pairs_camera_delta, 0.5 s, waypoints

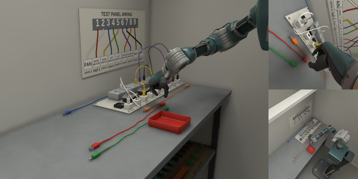R 119 22 1153, 25 73 63, -84 -15 51, 16, tips 15 25 124, 15 69 125, 6 43 74, -10 40 66, -21 39 59. Base. Camera 399, 1 -96 -28

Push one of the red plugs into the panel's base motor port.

position x=+6 y=+43 z=+13 rotation rx=+13.9 ry=+3.6 rz=-8.2 thumb thumb_x=+0 thumb_y=+0 thumb_z=+0 index index_x=+0 index_y=+0 index_z=+0 middle middle_x=+0 middle_y=+0 middle_z=-1 ring ring_x=+0 ring_y=+0 ring_z=+0 little little_x=+0 little_y=+0 little_z=+0 | base forward=+0 left=+0 turn_left=+0.0
